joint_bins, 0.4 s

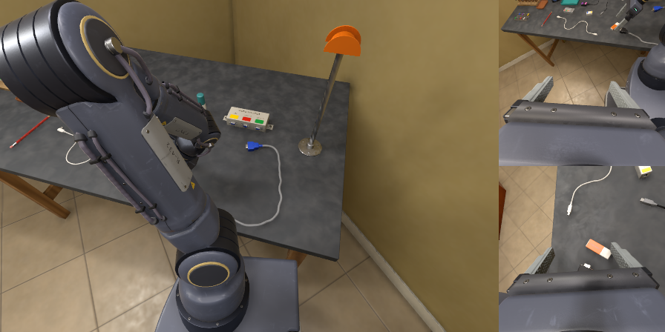R joints -12 20 -101 134 74 57 46, 240 -442 61, 58 2 -81, -9 -99 -9, 110. L joints -35 -6 -9 115 20 49 101, 345 23 299, 23 -69 -68, -97 -7 -25, 110. Torso joints 465. Camera -24 -72 648, 4 -57 -82, -100 -7 0

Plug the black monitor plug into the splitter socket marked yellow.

93 139 84 148 144 115 129 255 128 128 128 128 128 128 128 255 128
